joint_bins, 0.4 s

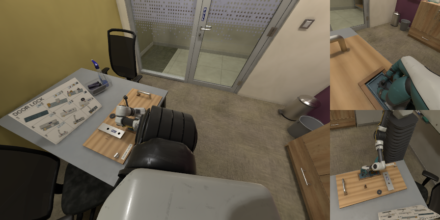R joints 13 30 47 -8 -88 164, 262 -639 38, 10 -44 -89, -97 -23 0, 7, tips 16 31 124, 16 61 125, 7 45 63, -10 43 55, -22 42 51. Torso joints 448. Base. Head -83 51. Camera 0 -81 796, 7 -63 -78, -99 -12 0

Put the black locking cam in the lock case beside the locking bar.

128 128 128 128 128 128 38 127 117 130 126 139 131 128 128 128 128 128 128 128 128 128 128 128 128 128 128 128
